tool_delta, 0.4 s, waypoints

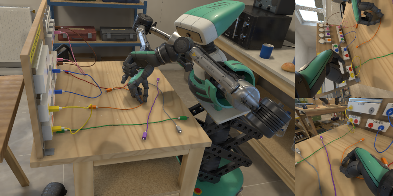R 31 556 948, 34 83 -44, -79 0 -62, 0, tips 16 40 123, 16 59 124, 7 43 71, -9 40 63, -22 40 57. L -30 387 764, -57 71 -41, 57 -1 -82, 18, tips 14 -23 124, 15 -70 125, 7 -43 74, -10 -40 66, -21 -39 59. Base. Camera 569, 4 50 87, 100 -9 0

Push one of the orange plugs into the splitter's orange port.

R512494498502500497500t499500500i500497500m500500498r499501499l501500499 L500500500500500500501t500500500i500500501m500499500r500500499l500500500 B500500500
